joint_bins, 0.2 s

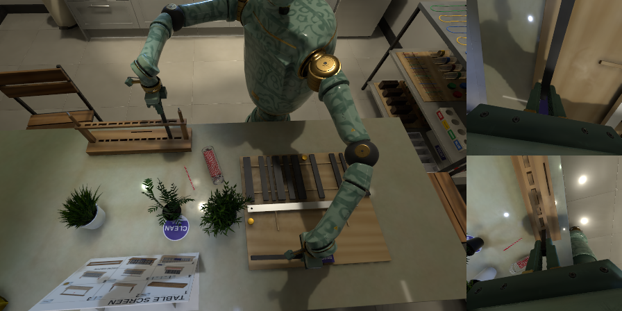R joints 102 15 -93 66 127 -107 -65, 591 -84 244, 2 2 -100, -50 -87 -3, 9. L joints 82 74 -102 55 119 -72 -32, 416 679 73, 3 8 -100, -52 -85 -9, 15. Torso joints 306. Base. Camera 702 600 1013, -28 -39 -88, -83 55 2

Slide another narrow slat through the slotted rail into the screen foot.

127 128 128 128 126 129 128 0 128 128 128 128 128 128 128 0 128 128 128 128
